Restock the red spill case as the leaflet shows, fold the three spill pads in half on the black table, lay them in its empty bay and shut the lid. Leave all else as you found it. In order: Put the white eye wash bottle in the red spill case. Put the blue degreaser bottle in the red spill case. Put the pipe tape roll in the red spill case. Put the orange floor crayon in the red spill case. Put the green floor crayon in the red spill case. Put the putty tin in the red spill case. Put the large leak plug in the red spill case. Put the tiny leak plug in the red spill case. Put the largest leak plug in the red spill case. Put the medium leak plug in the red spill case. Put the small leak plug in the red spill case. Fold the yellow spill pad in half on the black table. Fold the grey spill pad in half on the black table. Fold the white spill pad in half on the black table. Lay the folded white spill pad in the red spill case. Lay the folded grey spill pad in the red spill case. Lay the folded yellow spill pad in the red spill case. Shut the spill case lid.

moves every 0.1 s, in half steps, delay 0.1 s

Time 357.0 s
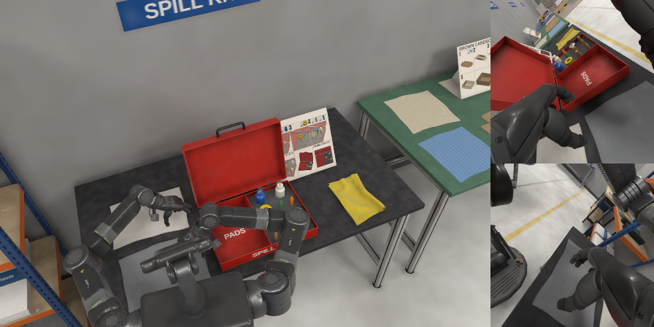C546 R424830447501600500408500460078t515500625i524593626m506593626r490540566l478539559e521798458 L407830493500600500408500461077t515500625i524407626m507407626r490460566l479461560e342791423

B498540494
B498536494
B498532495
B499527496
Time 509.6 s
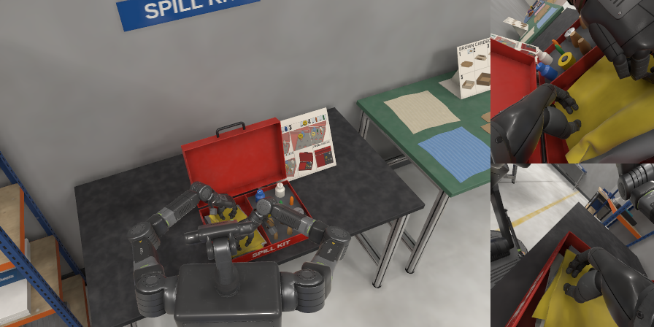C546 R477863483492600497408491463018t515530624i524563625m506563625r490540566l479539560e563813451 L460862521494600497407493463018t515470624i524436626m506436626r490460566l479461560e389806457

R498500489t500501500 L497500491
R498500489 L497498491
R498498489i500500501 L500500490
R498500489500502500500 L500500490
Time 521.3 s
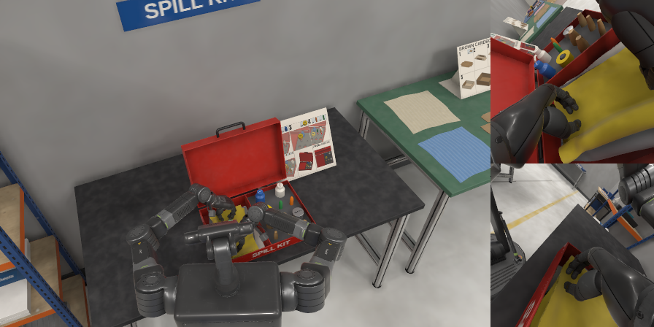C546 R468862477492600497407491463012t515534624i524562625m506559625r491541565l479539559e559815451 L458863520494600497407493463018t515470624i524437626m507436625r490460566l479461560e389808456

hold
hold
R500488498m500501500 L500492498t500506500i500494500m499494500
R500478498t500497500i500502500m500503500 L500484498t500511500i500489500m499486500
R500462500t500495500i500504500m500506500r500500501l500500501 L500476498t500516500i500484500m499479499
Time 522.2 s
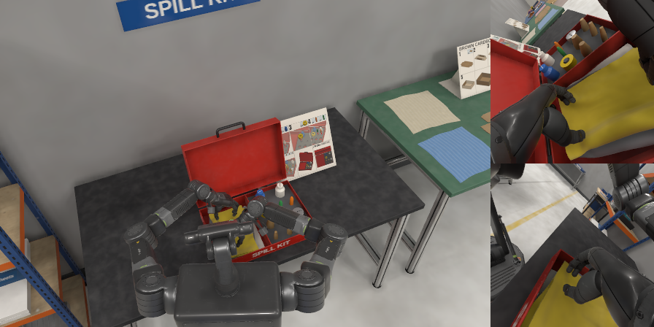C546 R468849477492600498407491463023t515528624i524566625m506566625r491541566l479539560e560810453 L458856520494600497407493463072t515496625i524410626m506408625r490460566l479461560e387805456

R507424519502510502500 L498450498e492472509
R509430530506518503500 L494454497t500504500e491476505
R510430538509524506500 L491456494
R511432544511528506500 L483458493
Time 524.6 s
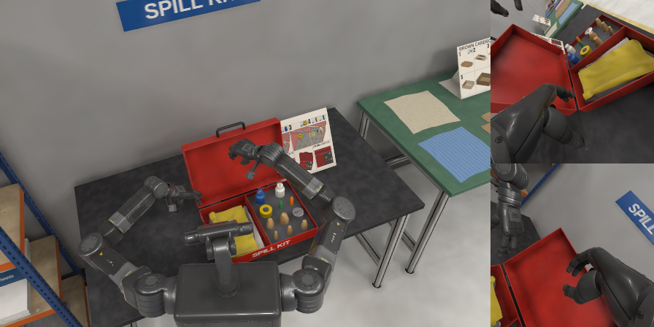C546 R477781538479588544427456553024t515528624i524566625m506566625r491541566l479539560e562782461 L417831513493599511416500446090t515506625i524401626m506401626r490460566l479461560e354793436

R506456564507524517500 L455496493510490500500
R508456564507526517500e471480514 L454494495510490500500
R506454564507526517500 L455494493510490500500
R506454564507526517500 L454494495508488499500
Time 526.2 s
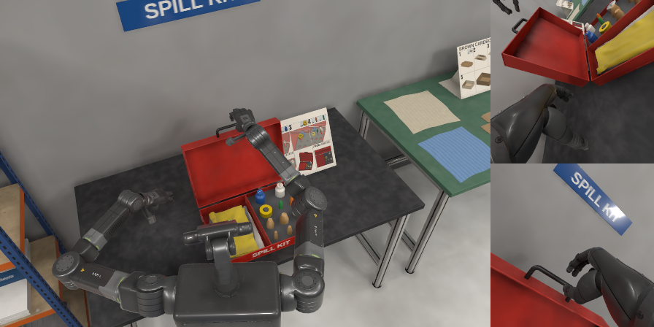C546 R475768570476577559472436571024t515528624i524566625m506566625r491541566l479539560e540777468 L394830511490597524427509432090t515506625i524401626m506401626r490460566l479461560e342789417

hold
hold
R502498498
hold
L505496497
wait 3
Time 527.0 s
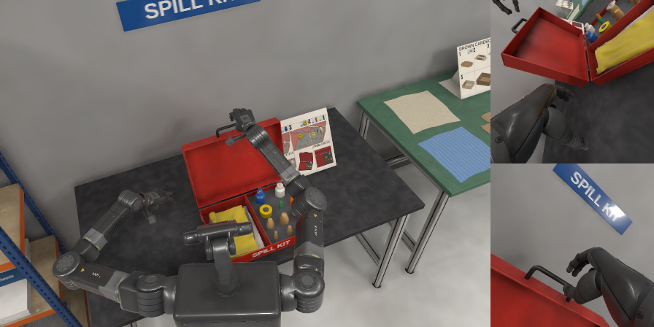C546 R475768570476577559472436571024t515528624i524566625m506566625r491541566l479539560e540777468 L395830511490597524427509432090t515506625i524401626m506401626r490460566l479461560e342789417

hold
R500500500
R500502502
R499504504
R499504506
R499506506
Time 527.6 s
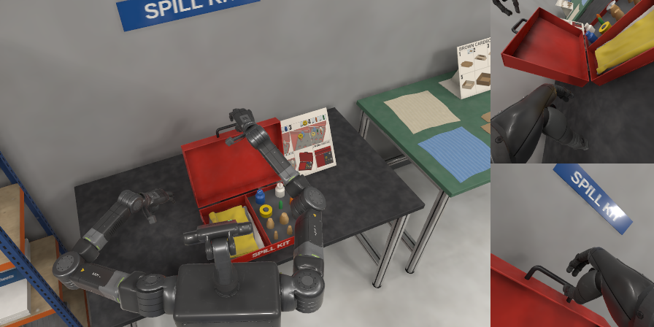C546 R474769571476577559472436571024t515528624i524566625m506566625r491541566l479539560e538777468 L395830511490597524427509432090t515506625i524401626m506401626r490460566l479461560e342789417

R499506508500500498500
R501506506
R499504506
R499504506502500500500
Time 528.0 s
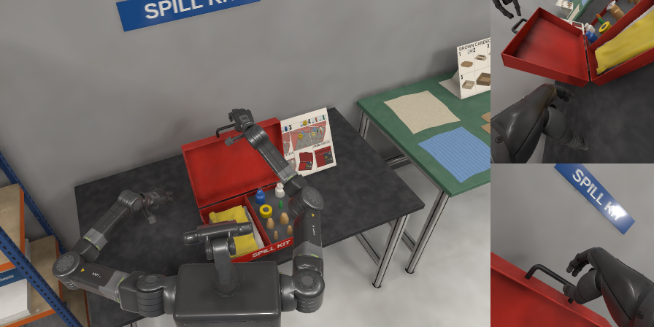C546 R474771573476577559471436571024t515528624i524566625m506566625r491541566l479539560e536777468 L395830511490597524427509432090t515506625i524401626m506401626r490460566l479461560e342789417

R499506506
R501508506
R499508506
R499506506
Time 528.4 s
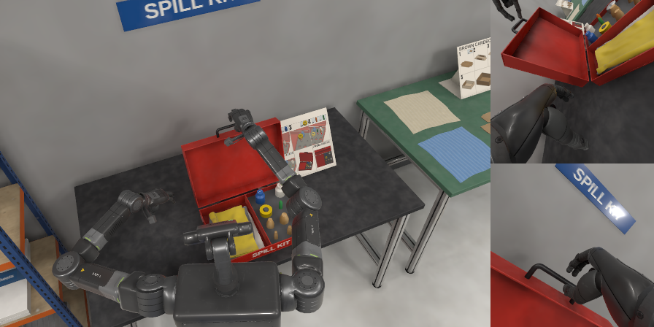C546 R473773575476577560471436571024t515528624i524566625m506566625r491541566l479539560e535778468 L395830511490597524427509432090t515506625i524401626m506401626r490460566l479461560e342789417

R499508506
R499506504
R499508504
R499508504
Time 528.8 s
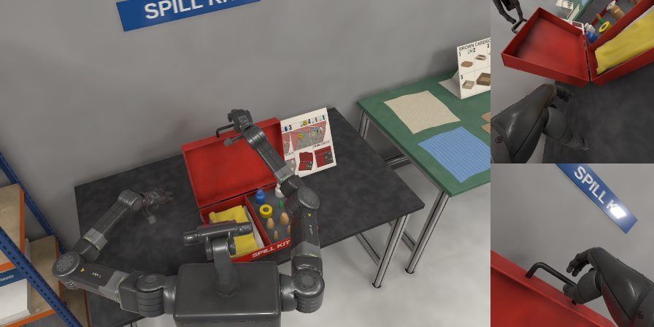C546 R472774576476577560471436571024t515528624i524566625m506566625r491541566l479539560e533778468 L395830511490597524427509432090t515506625i524401626m506401626r490460566l479461560e342789417

R499508506
R499506506
R499506506
R499506504
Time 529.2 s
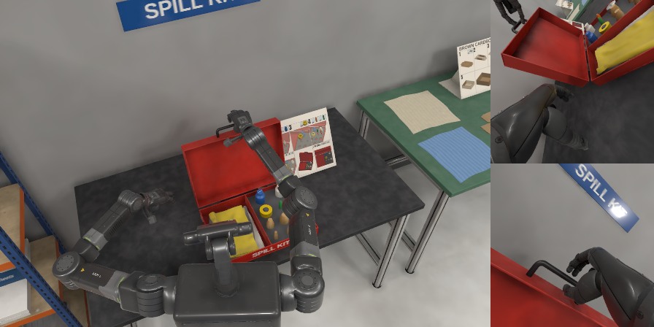C546 R472776578476577560471436571024t515528624i524566625m506566625r491541566l479539560e531778468 L395830511490597524427509432090t515506625i524401626m506401626r490460566l479461560e342789417

R501506504
R502504502
R502502500
hold
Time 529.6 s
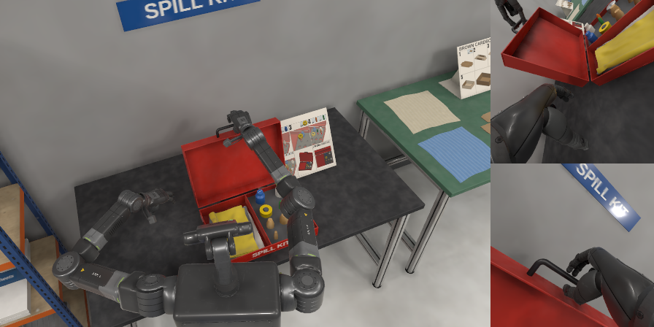C546 R471778579476577560471436571024t515528624i524566625m506566625r491541566l479539560e529778469 L395830511490597524427509432090t515506625i524401626m506401626r490460566l479461560e342789417

hold
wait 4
R503496494
hold
hold
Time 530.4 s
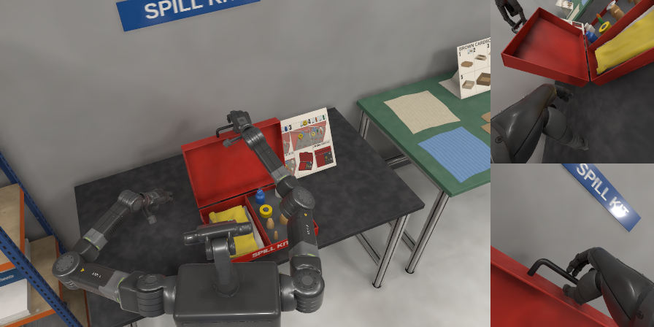C546 R471778579476577560471436571024t515528624i524566625m506566625r491541566l479539560e530778468 L395830511490597524427509432090t515506625i524401626m506401626r490460566l479461560e342789417

hold
R502500498t500503500i500498500m500496500
Rt500505500i500497500m500495500
R502502500i500497500m500495500
Rt500504500i500496500m500495500
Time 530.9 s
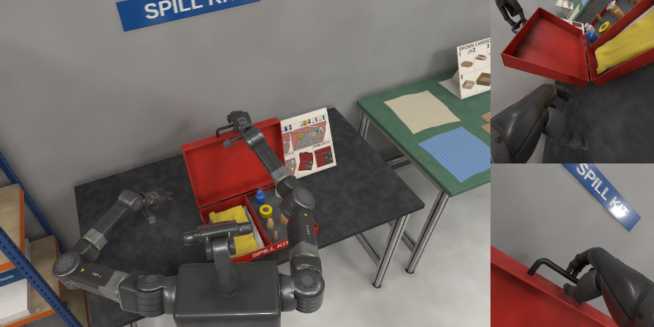C546 R471778579476577560471436571015t515532624i524563625m506561625r491541566l479539560e529778468 L395830511490597524427509432090t515506625i524401626m506401626r490460566l479461560e342789417

R502500500t500504500i500496500m500495500
R502500498m500495500
Rt500504500i500496500m500495500
Rt500504500i500496500m500495500
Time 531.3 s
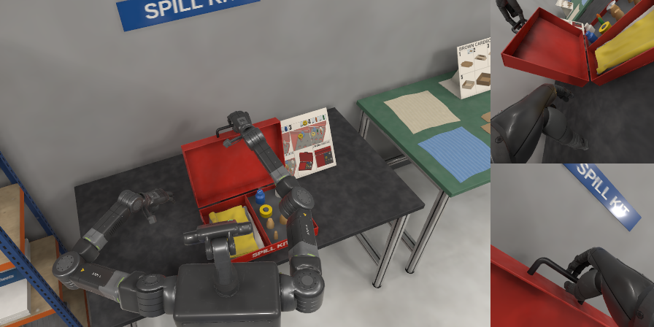C546 R471779580476577560471436571007t515535624i524560625m506556626r491541566l479539560e529778468 L395830511490597524427509432090t515506625i524401626m506401626r490460566l479461560e342789417

Rt500504500i500496500m500494500
Rt500504500i500496500
Rt500499500i500496500
Ri500496501
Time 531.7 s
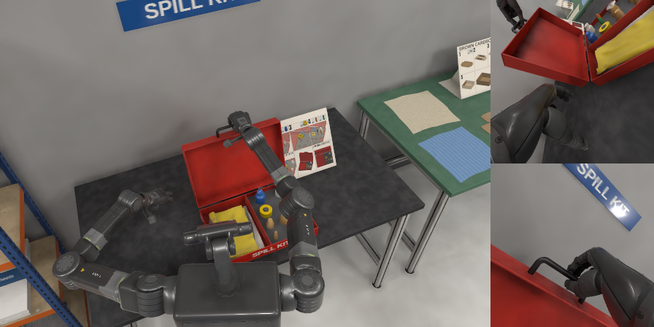C546 R471779580476577560471436571000t515538625i524554625m506550626r491541566l479539560e529778468 L395830511490597524427509432090t515506625i524401626m506401626r490460566l479461560e342789417

Rt500501499i500497500
Rt500507498i499499499m500498498l500500499
Rt501513496i498497497m499495497r499500497l500500498
R501496494t501518494i498495497m499492496l501500497
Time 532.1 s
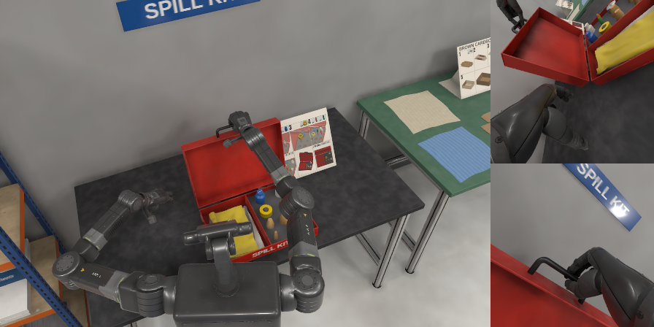C546 R471779580476577560471436571000t515540624i523551624m506549624r490541565l479539559e529778469 L395830511490597524427509432090t515506625i524401626m506401626r490460566l479461560e342789417

R504492490500502502500
R504490487502502502500r500500497l501501497
R505488485
R505488483r500500497l500500498
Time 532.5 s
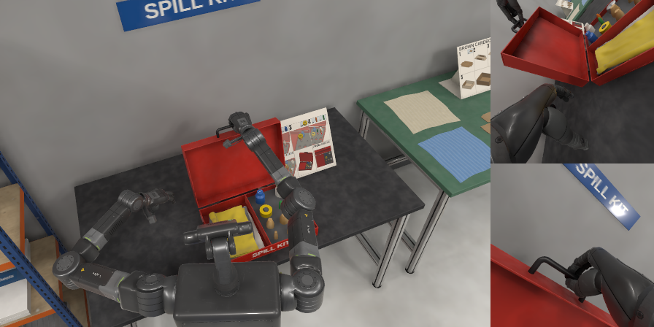C546 R472779579476576560473435571000t515541624i523551624m506548624r490541561l479540555e531780468 L395830511490597524427509432090t515506625i524401626m506401626r490460566l479461560e342789417

R505488481504500501500r500500497l500500498
R505488481l500500498
R505490483r500501497l500501498
R505490485502498502500l500501498
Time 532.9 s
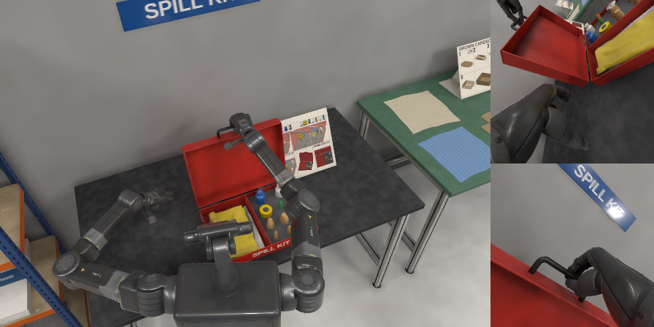C546 R473778576476575562473434570000t515541624i523551624m506547624r490541558l478540553e535782468 L395830511490597524427509432090t515506625i524401626m506401626r490460566l479461560e342789417

R505488483r500501498
R507488483504500503500t502515494r500501498
R507488483l500501499e517502497
R505488483r500501499
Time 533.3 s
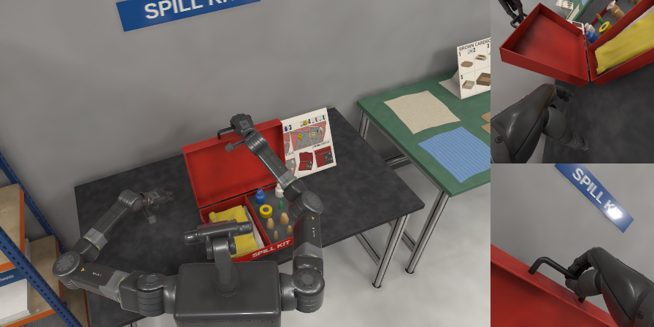C546 R474777574475574563474432569000t515541624i523551624m506547624r490542556l478541551e538784468 L395830511490597524427509432090t515506625i524401626m506401626r490460566l479461560e342789417

R505488483502500500500r500501499
R505490483
R505490483504498501500
R507490483
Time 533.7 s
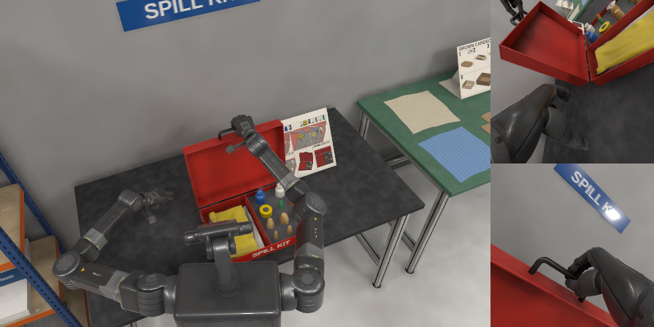C546 R474776572475573564474431568000t515541624i523551624m506547624r490543556l478542551e541785467 L395830511490597524427509432090t515506625i524401626m506401626r490460566l479461560e342789417

R507490483502500500500t502516494
R504490487
R502492490
hold
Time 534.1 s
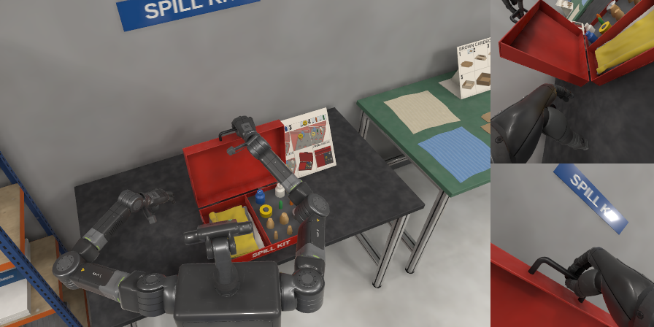C546 R475776570475572564474431567000t515541624i523551624m506547624r490543556l478542551e543786467 L395830511490597524427509432090t515506625i524401626m506401626r490460566l479461560e342789417

hold
R501496496t501510496i500498499m500497498
Rt500502500i500499500m500499500
Rt500499500i500501500m500501500
Rt500499500i500502500m500502500
R503498496500500500500t500499500i500503500m500503500
Rt500499499
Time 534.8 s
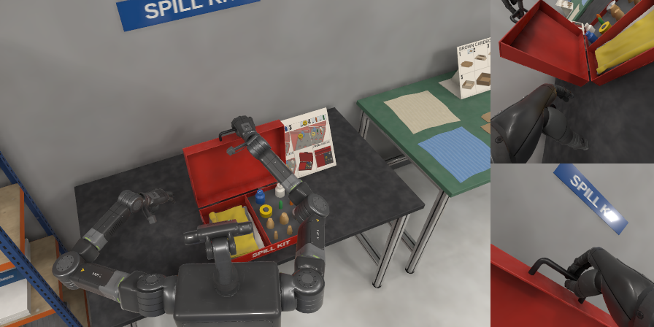C546 R475775570474572565474431567000t515537625i523553624m506549624r490543556l478542551e542786467 L394830511490597524427509432090t515506625i524401626m506401626r490460566l479461560e342789417

Ri500501500
Ri500499500
R505498495m500500499
R506498489502500500500
R509496479504498503500t500502500
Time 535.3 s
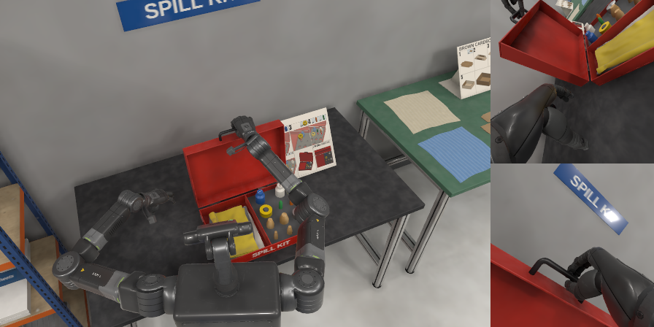C546 R475776570474572565474431567001t515537624i523554624m506551625r490543556l478542551e543786467 L394830511490597524427509432090t515506625i524401626m506401626r490460566l479461560e342789417

R513494472506498503500
R516492464508500503500m499498499
R520492455510500504500i499498499
R521492449510500504500
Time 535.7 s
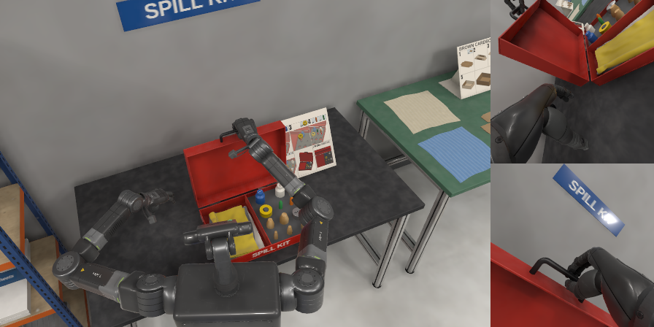C546 R477774564473568568475427563000t515538624i523554624m506551624r490543556l478542551e549791464 L395830511490597524427509432090t515506625i524401626m506401626r490460566l479461560e342789417

R523494447510500504500
R522496449510500504500i500498499
R522498449510500504500e538528478
R521498447510500504500
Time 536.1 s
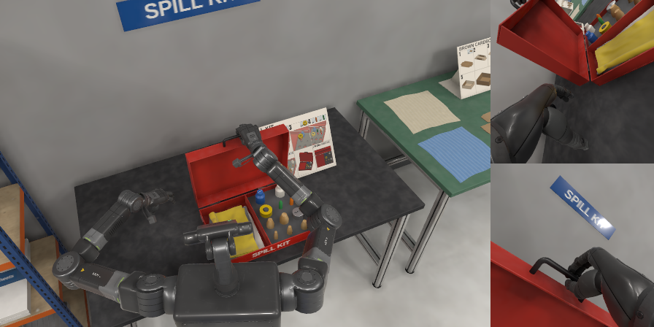C546 R481774554471563572477422558000t515538624i523553624m505550624r490543556l478542551e556798460 L395830511490597524427509432090t515506625i524401626m506401626r490460566l479461560e342789417

R521500447510500504500
R521502447510500504500m501500500
R521504447510500504500
R521506447510500504500
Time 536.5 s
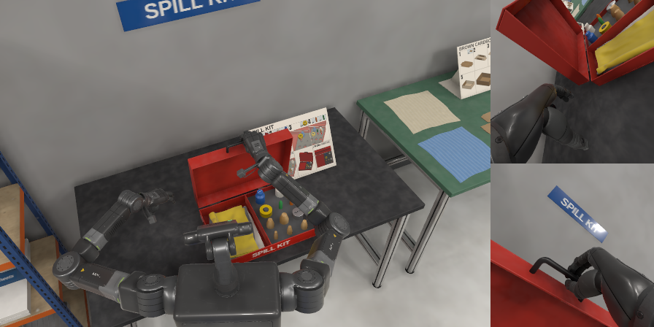C546 R484774546470558576478419554000t515538624i523552624m506550624r490543556l478542551e562804455 L395830511490597524427509432090t515506625i524401626m506401626r490460566l479461560e343789417

R520508449509498506500
R522508449510500504500i500499500
R520510449510500504500
R520510449510500504500
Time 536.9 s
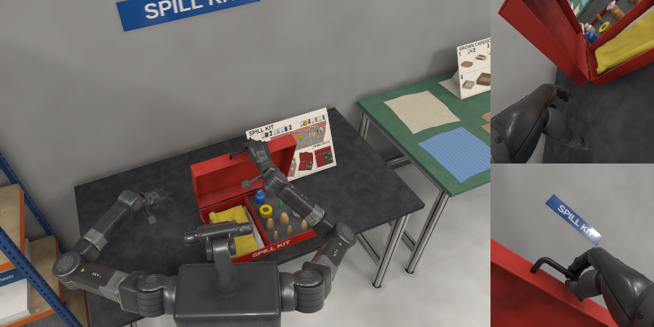C546 R488776536468552579481415549000t515538624i523552624m506550624r490543556l478542551e568811449 L395830511490597524427509432090t515506625i524401626m506401626r490460566l479461560e343789417

R520514451510498504500
R522514451508500503500i499500500e527528460
R520516451508500503500i500501500e525528459
R520516451508500503500m500502500r500500501l500500501e523528459
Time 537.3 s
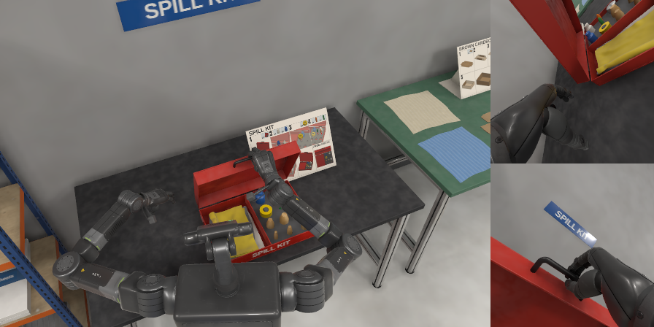C546 R492778527467547582483412544000t515538624i522552624m506550624r490543556l478542551e572817442 L395830511490597524427509432090t515506625i524401626m506401626r490460566l479461560e343789417

R518520450508500503500t500499500i501502501m500504501r500499502l500499502e520532455
R520522453508500503500
R520522455508500503500r500499502
R520524455508500503500
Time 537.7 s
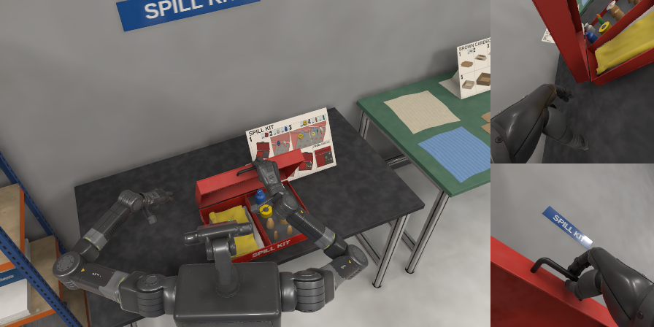C546 R495782518466542584485409539001t515537624i523554625m506554624r490542558l478541553e576823432 L395830511490597524427510432090t515506625i524401626m506401626r490460566l479461560e343789417

R518524454508500503500t500501500
R518526454508500503500
R517528456508500501500
R517530458508500503500
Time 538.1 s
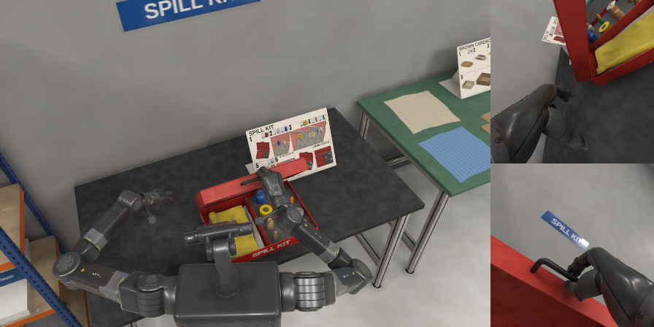C546 R499787510465537586486407535003t515537624i523554625m506554624r490541558l478541553e578830421 L395830511490597524427509432090t515506625i524401626m506401626r490460566l479461560e343789417

R517532458508500503500t501502500
R517532458508500503500t501503500
R517532460508500503500e495532430
R514534462506500503500
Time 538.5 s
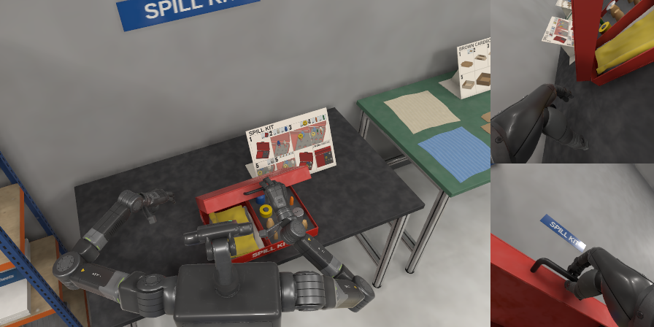C546 R502794502464532588488405530003t515537625i523554625m506554624r490541558l478541553e577837408 L395830511490597524427509432090t515506625i524401626m506401626r490460566l479461560e343789417

R514536462506500503500
R514534464t500503499
R513530470
R510524477502500500500t500504499
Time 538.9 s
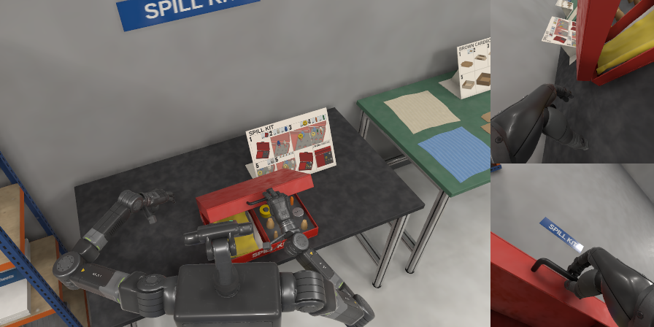C546 R505800496464529589490404527003t515537625i523554625m506554624r490541558l478541553e575842394 L395830511490597524427509432090t515506625i524401626m506401626r490460566l479461560e343789417

R507518483t500504498
R506512487t500505498
hold
R503500496
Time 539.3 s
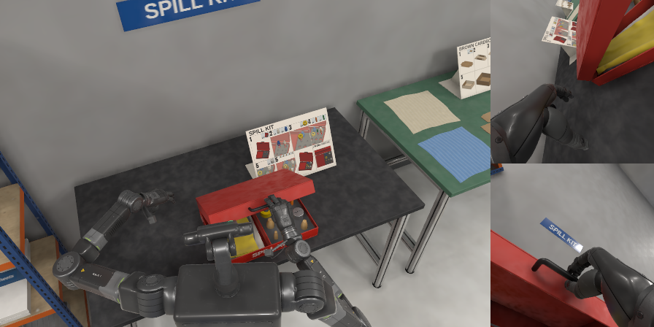C546 R506804493464528589490404526002t515537624i523554625m506554624r490541558l478541553e572844389 L395830511490597524427509432090t515506625i524401626m506401626r490460566l479461560e343789417

hold
Rt501505499
R503498496
R503500492t501505499
R506504489
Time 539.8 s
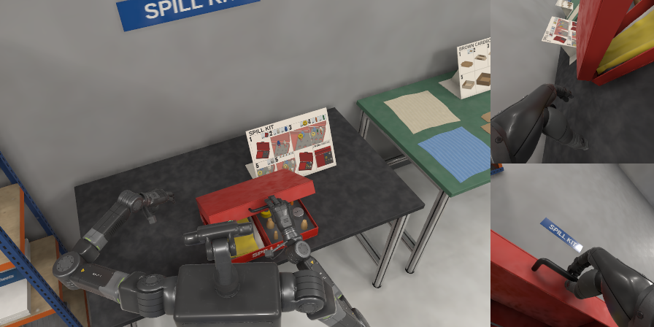C546 R506804493464528589490404526002t515537624i523554625m506554624r490541558l478541553e572845388 L395830511490597524427509432090t515506625i524401626m506401626r490460566l479461560e343789417

R509512483498502500500t501505498
R509518479t501506498
R510526473
R511532471502500500500t500506498
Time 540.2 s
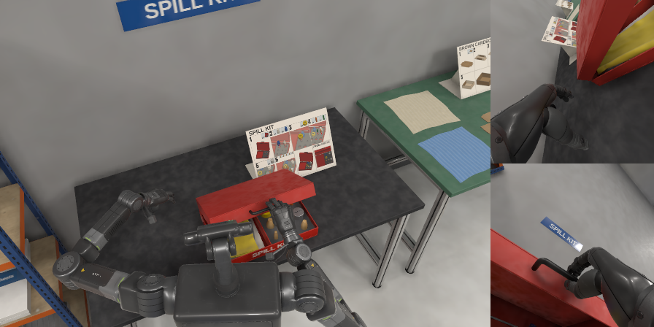C546 R507807491465529589490404527002t516537624i523554625m506554624r490541558l478541553e569846381 L395830511490597524427509432090t515506625i524401626m506401626r490460566l479461560e343789417

R513538470
R513540470
R513542472
R513544472
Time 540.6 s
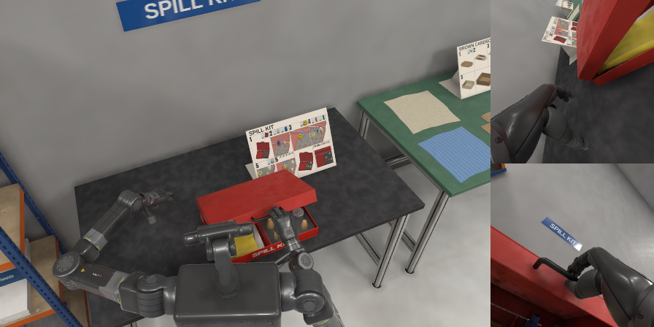C546 R509815485465528589490404526001t516538624i523554625m506554624r490541558l478541553e558849368 L395830511490597524427509432090t515506625i524401626m506401626r490460566l479461560e343789417

R512546474t500505499
R512546476
R510546477
R509546479t500504499e435498463
